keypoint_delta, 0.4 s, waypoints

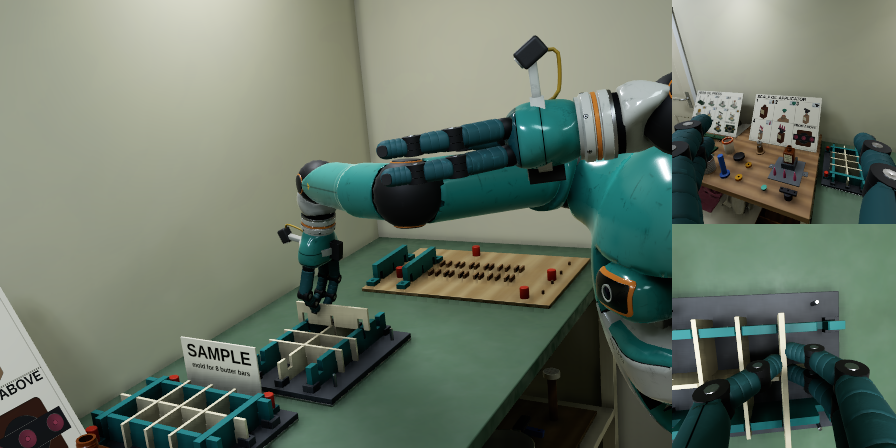R -90 504 1382, -12 98 18, 53 -8 84, 0, tips 0 -9 144, 12 8 146, -12 7 146. L 51 134 734, -98 7 21, 21 8 97, 126, tips 0 75 145, 12 -74 147, -12 -74 147. Base. Camera 1394, -3 25 97, 99 11 0

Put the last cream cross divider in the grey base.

R500510500t500522487i500483491m500482490 L500500500
